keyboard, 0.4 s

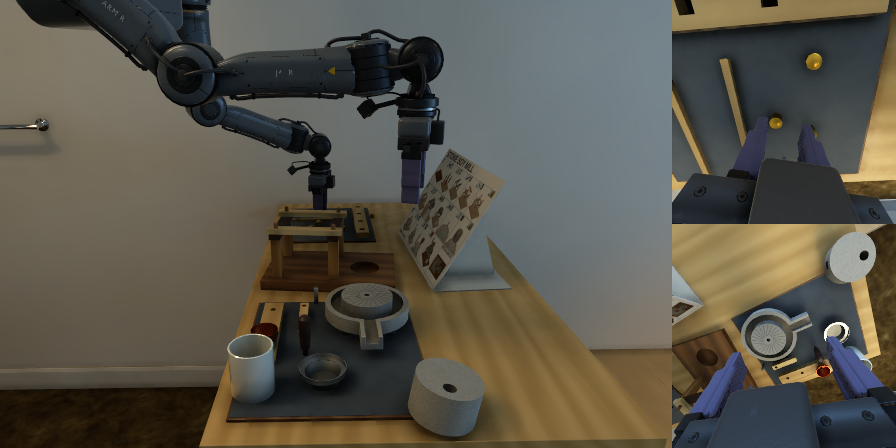R 131 214 824, 0 100 0, -24 0 -97, 94. L -53 464 1509, 0 100 0, -24 0 -97, 37. Base. Camera 528, 0 32 95, 100 1 0

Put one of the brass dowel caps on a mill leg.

L> a6 w11
